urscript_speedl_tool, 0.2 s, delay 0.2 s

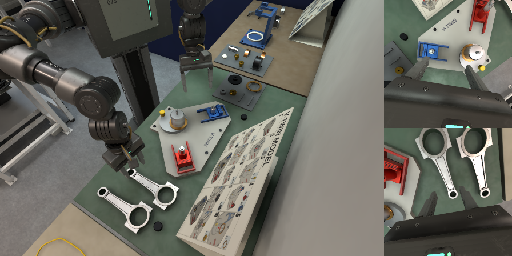R -204 611 291, 6 100 -7, -63 -2 -77, 55. L 8 541 592, 7 93 -35, -98 1 -18, 87. Base. Camera 705, -2 81 59, 100 3 0

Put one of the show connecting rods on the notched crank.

speedl(in_tool([0.080, 0.001, 0.045, 0.02, -0.12, -0.18]), a=5) # right
rq_move(128) # right
speedl(in_tool([-0.085, -0.216, -0.066, 0.19, 0.06, -0.41]), a=5) # left
rq_move(52) # left
set_base([0.000, 0.000, 0.00])
